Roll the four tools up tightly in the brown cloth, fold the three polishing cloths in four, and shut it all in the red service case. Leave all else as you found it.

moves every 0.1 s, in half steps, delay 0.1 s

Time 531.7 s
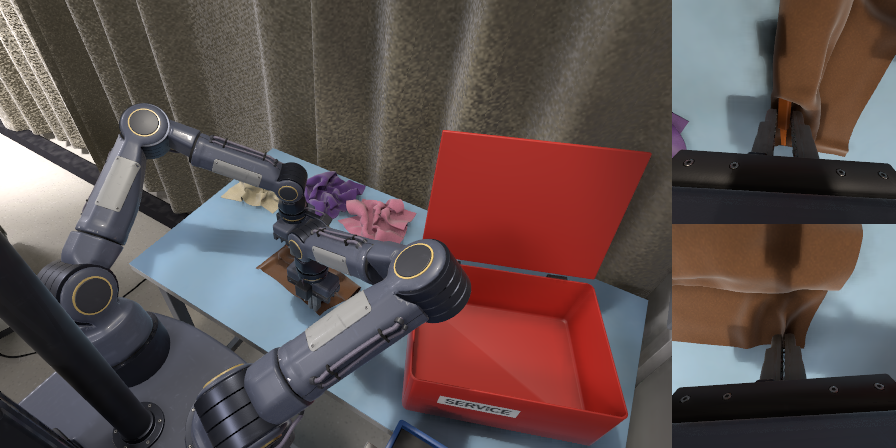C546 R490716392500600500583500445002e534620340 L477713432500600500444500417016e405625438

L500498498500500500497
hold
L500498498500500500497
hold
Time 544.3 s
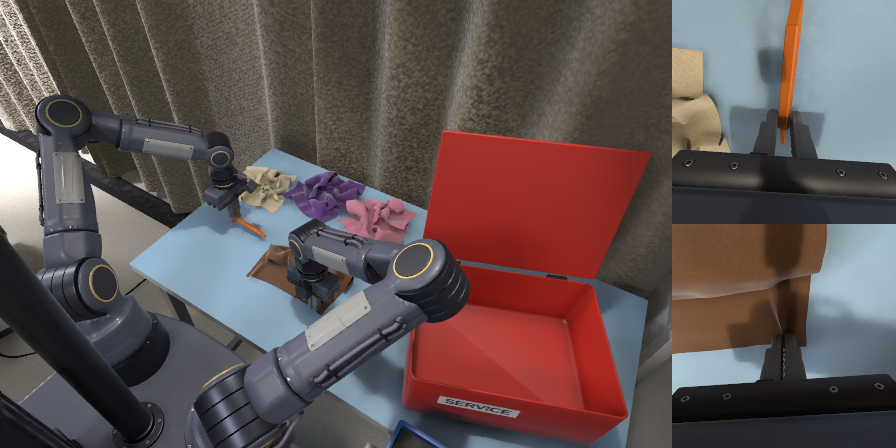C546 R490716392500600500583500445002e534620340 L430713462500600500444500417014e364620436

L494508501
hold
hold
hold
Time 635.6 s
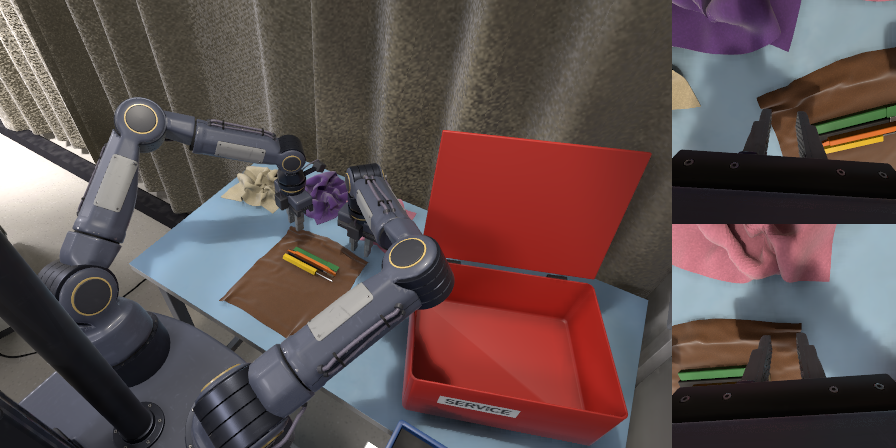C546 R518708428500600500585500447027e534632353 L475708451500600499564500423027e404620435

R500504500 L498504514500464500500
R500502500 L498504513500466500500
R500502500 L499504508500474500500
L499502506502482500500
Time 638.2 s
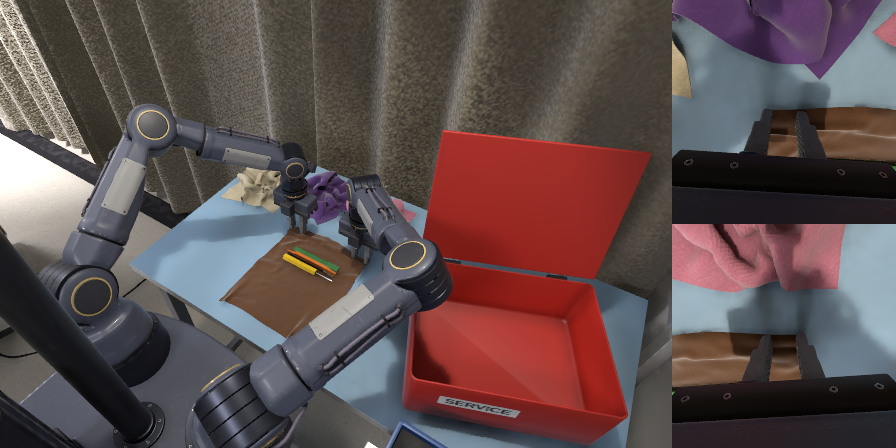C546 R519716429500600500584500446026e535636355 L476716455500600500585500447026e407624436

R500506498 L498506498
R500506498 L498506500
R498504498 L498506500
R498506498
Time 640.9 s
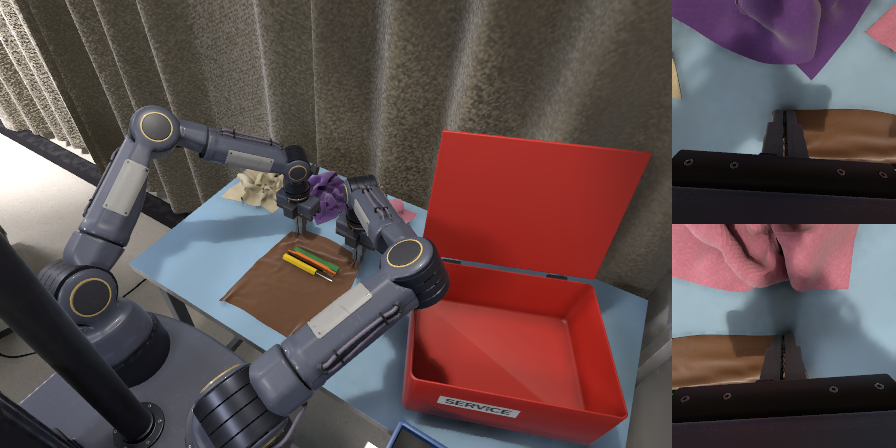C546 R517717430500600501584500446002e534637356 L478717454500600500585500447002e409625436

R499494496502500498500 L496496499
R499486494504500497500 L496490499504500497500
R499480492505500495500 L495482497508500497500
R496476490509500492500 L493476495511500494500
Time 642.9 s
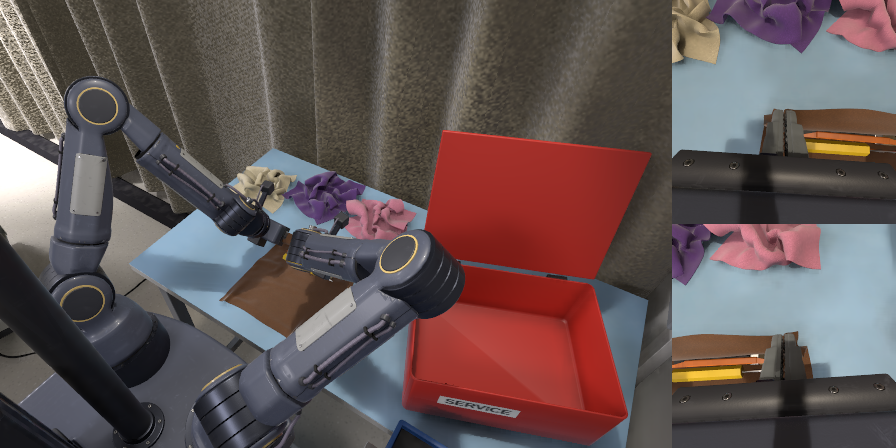C546 R507704414533579552585500447002e529611336 L468704439533579552584500446002e400596414

R490512477514502489500 L484512480515498491500
R489512482514502489500 L485514482515500491500
R491512483513502492500 L487514486513500494500
R491514483511500492500 L487514486511500494500
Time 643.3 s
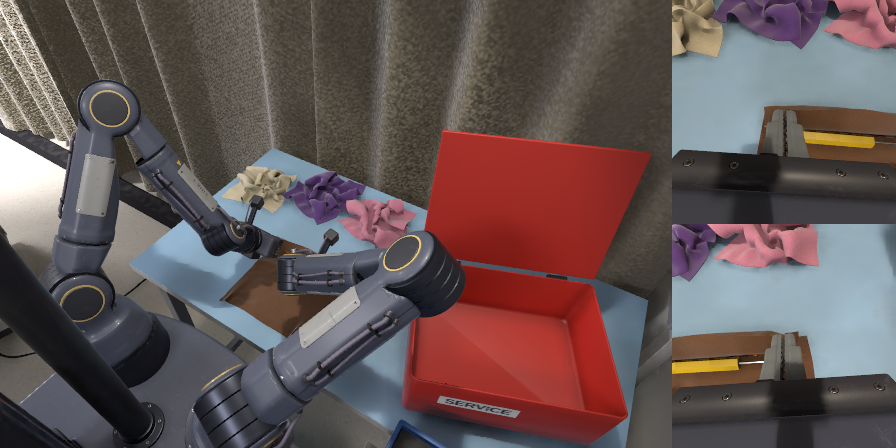C546 R504707410538570560585500447002e531616340 L465707435538570560584500446002e405600416

R493512485509500494500 L490512488509498494500
R494512487507500495500 L490512488509498494500
R494508489505502495500 L492508491508498497500
R497504492 L495504495506500497500
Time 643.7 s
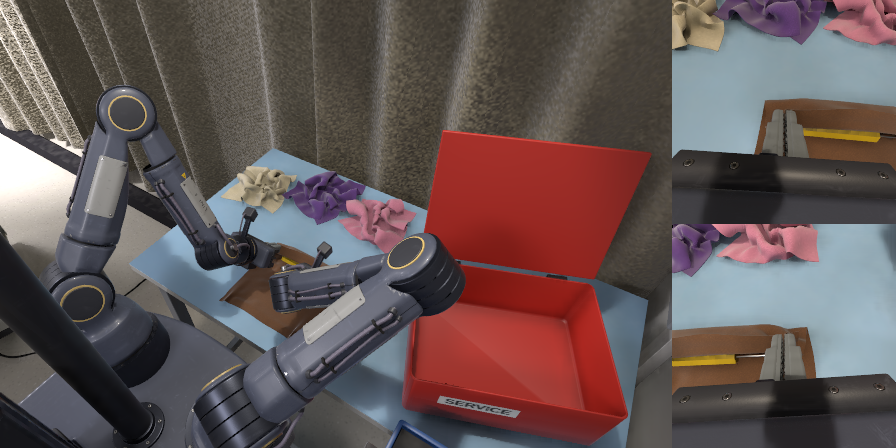C546 R503709408540566564585500447002e533621344 L464710432541565564585500447002e410603418

R497502496502500498500
R500500498
hold
hold
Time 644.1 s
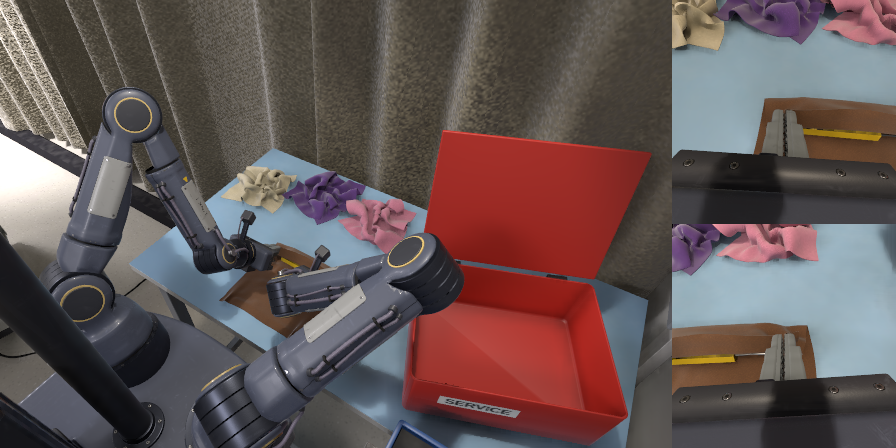C546 R503710407540565565585500447002e533622344 L464710432541564564584500446002e411604419

R500498498500502500510 L496498499500498500510
R499498496502502500518 L494498499500498500518
R497496494 L493496497
L495496497500498502500
R495494495498500500500 L497494492498500502500
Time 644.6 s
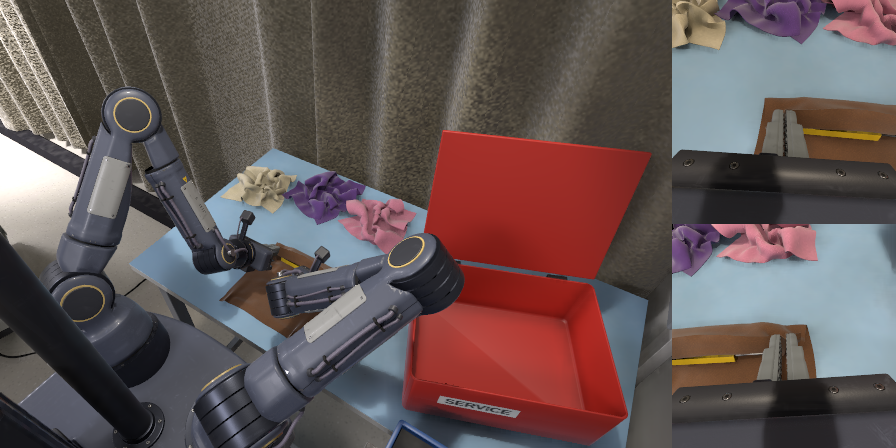C546 R502710407541564565584500446019e533622344 L463710432541564565585500447002e410603419

R493492493496500503500 L495492493496500503500
R492488491494500503500 L492488491494500503500
R492488489492500503500 L492488489493500505500
R494488491494500503500 L494490491
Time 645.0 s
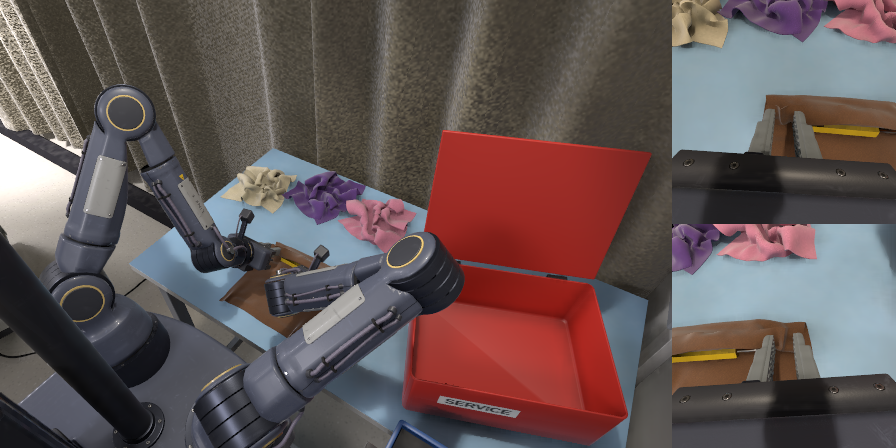C546 R502708405540567563584500446020e532618342 L462708430539567563585500447020e407600416

R495492493496500503500 L497492492496500503500
R497496496
R498498498498500500500 L500496498498500500500
hold
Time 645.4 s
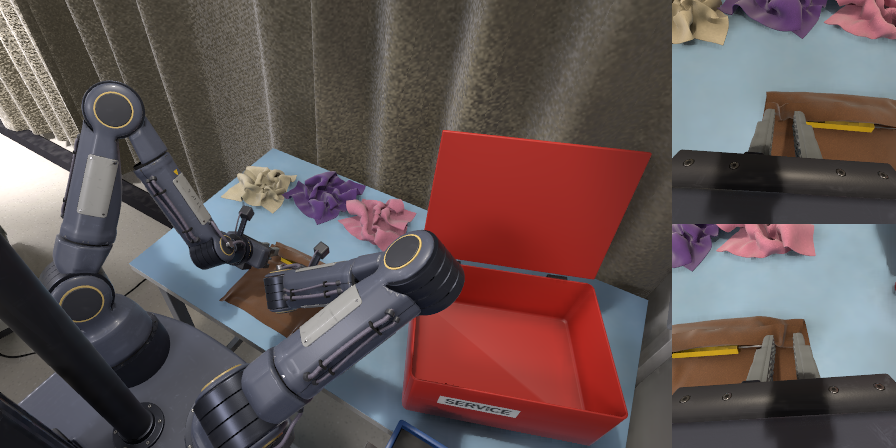C546 R501707404539569561584500446020e531616341 L462707429538569561585500447020e406599415

L498498498
R498498498
R495498495496500503500 L495498495496500503500
R492496489493500505503 L492498491493500505503
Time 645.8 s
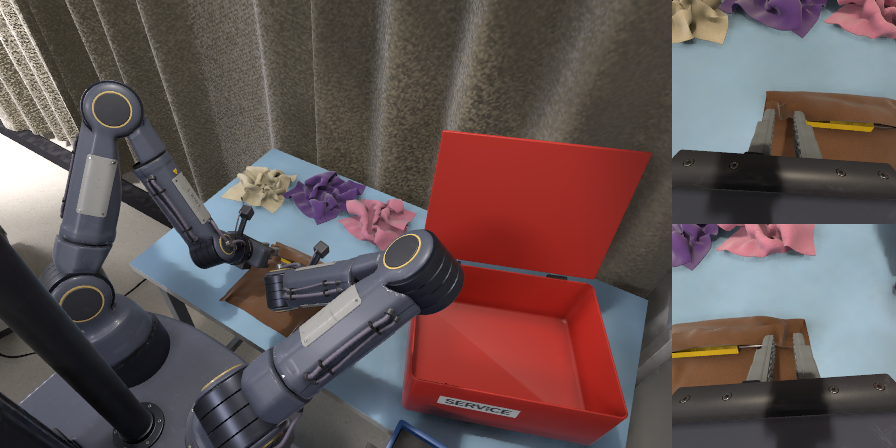C546 R501707404539569561584500446020e531616340 L462707429538570561585500447020e405598415

R487496482485500509500 L485494482485500509500
R483494474480500514500 L479494475480500512500
R479492471476500516500 L477492472476500514500
R476492468474500517500 L476492470474500517504
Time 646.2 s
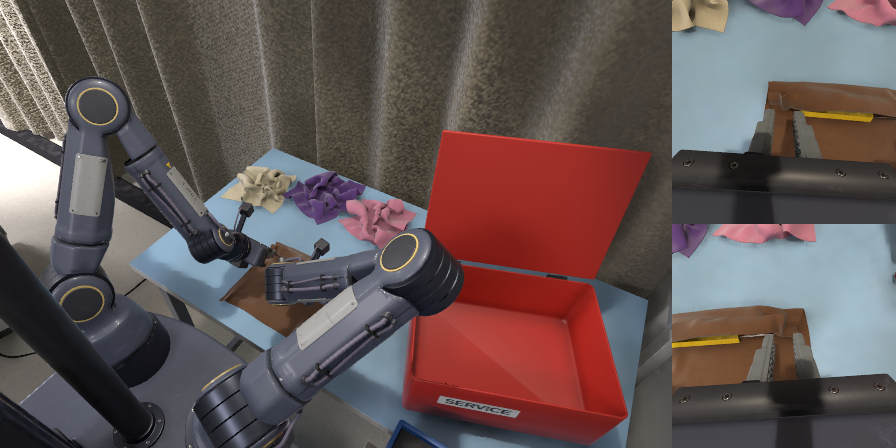C546 R498706400533578552584500446023e528609335 L458706425533579552585500447023e399594411

R476492468473500517500 L476490470473500517500
R476490468473500517500 L474492468473500517500
R473492464474500517500 L471494464474500517500
R470498458474500517500 L468498459474500517500
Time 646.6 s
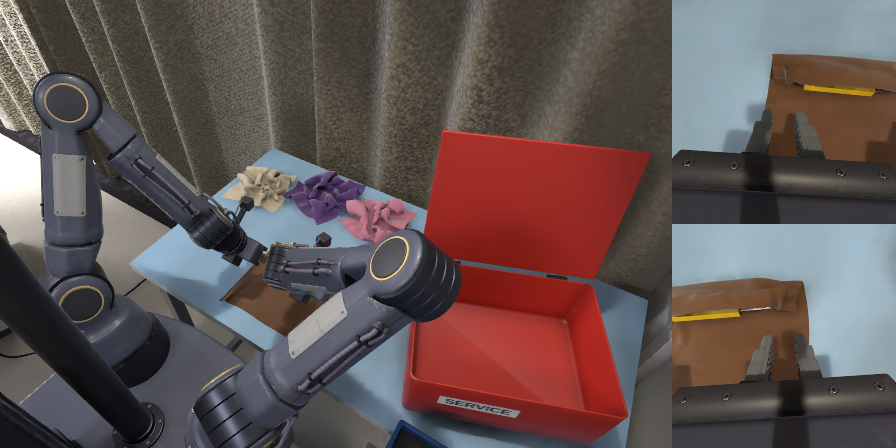C546 R493704394523590536584500446023e525604329 L454704419523590536585500447024e391590407

R465504451474500517500e506502489 L465502451474500515500
R460508444474500517500e509508494 L462508444474500515500
R455512439474500517500 L459512438474500517500
R454514437474500517500 L456514437474500517500
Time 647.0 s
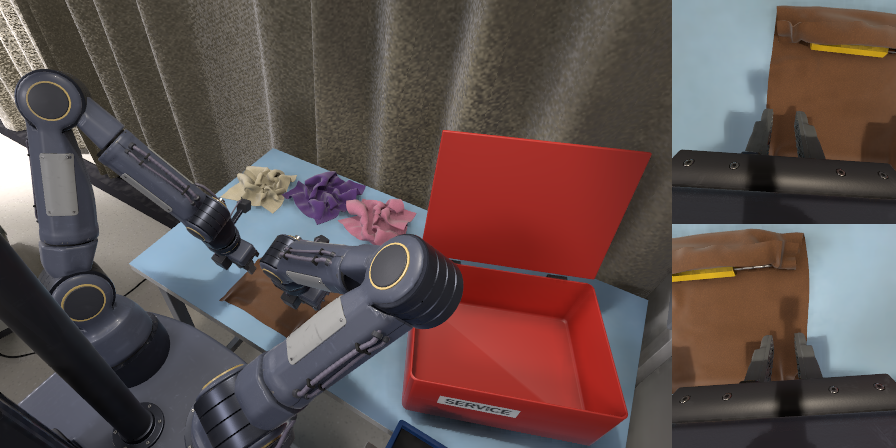C546 R487705385514597522584500446023e526604327 L448705410514597522585500447024e388590408

R457514439476500514500 L457514439476500516500
R459512442478500514500 L459512442478500514500
R468508455484500511500e510514508 L470510455484500511500
R478504469489500506500 L480506469489500508500
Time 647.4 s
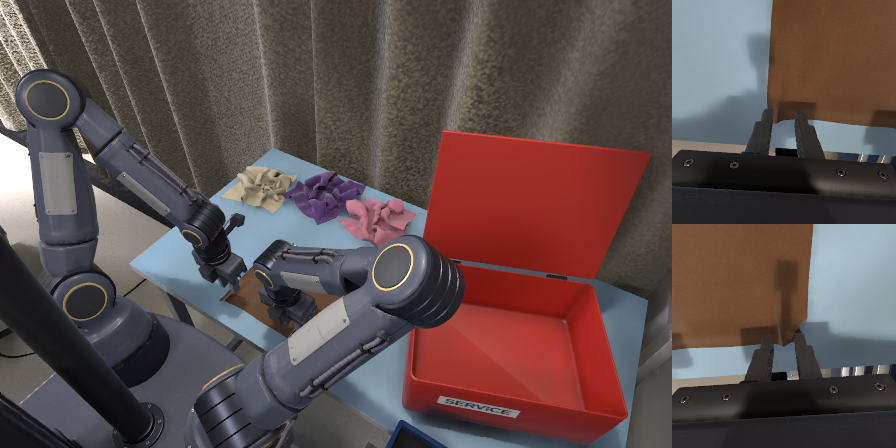C546 R479708373503600506584500446023e527605328 L440708398503600505585500447024e387591409

R489502484494500503500 L489502486
L495500495496500501500
R498500498
hold
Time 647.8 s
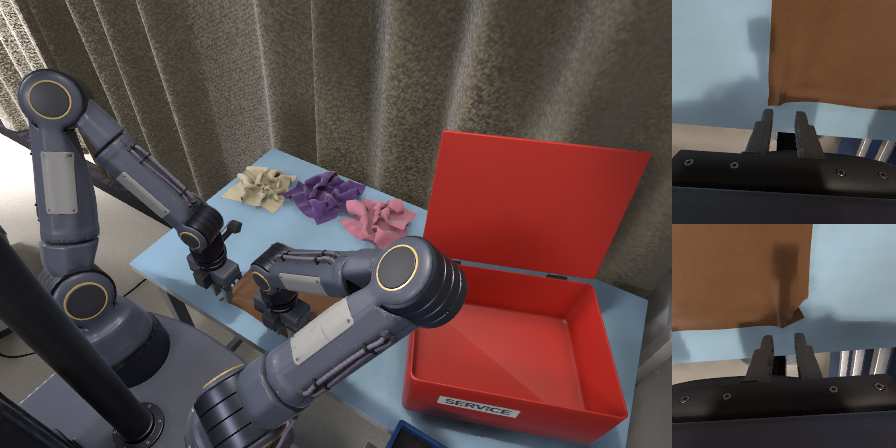C546 R476708369500600500584500446023e528607329 L437709394500600500585500447024e387592410

hold
R500504502 L498504502
R501510504 L497510505502500500497
R501518508498500500500 L497518507
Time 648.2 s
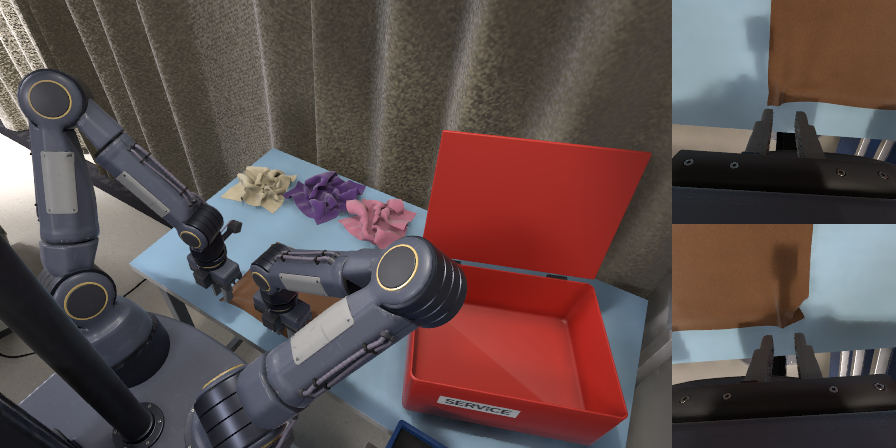C546 R476709370500600500584500446023e528607330 L437709395500600500585500447024e388592411

R504524510 L495522509
R503524508500498500500 L497524507
R501522504 L497522505
R500516500 L498516498
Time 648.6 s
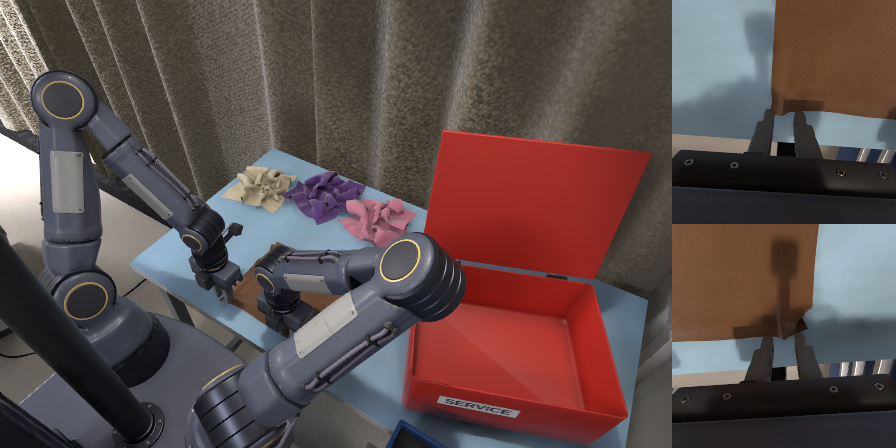C546 R477714371500600500585500447023e529611335 L436714396500600500585500447021e391594413

R500510498 L498510498
R500504498
hold
L498500498
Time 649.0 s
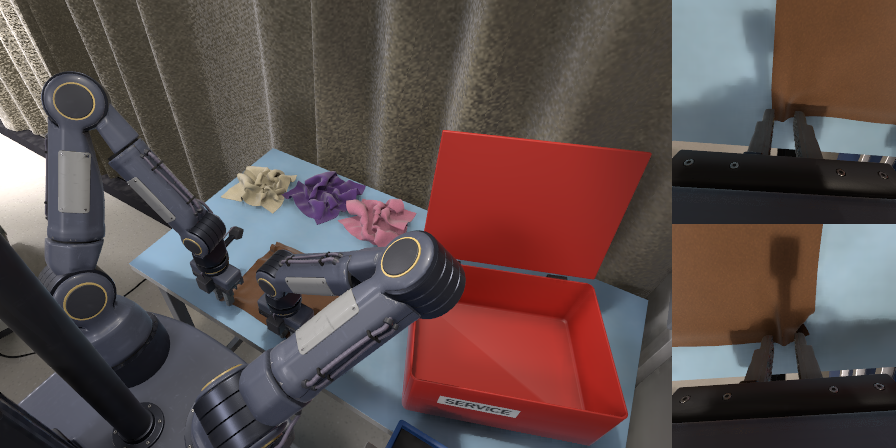C546 R477716371500600500585500447023e530612336 L436716396500600500585500447021e393595414

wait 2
R498502500 L500500500
L500502500
R498504498 L500504500
L498504498
